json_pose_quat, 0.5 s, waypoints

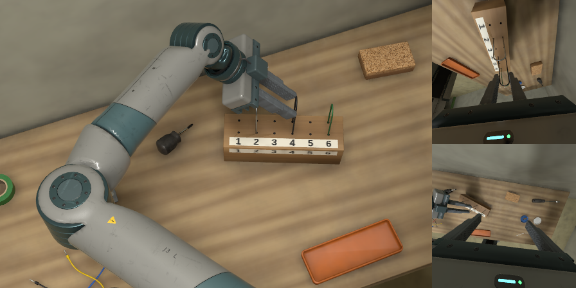R 633 -130 435, 0 0 -100, 0 -100 0, 128. L 582 90 173, -22 -58 -78, 93 -37 1, 29. Camera 12 387 1381, 40 -11 -91, -32 -95 -3
{"right": {"position": [0.633, -0.130, 0.435], "rotation": [0.001, -1.000, 0.001, 0.001], "gripper": 0.128}, "left": {"position": [0.582, 0.090, 0.173], "rotation": [0.188, 0.780, 0.530, -0.272], "gripper": 0.029}}

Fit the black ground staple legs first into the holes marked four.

{"right": {"position": [0.633, -0.131, 0.435], "rotation": [0.001, -1.000, 0.001, 0.000]}, "left": {"position": [0.582, 0.090, 0.159], "gripper": 0.024}}
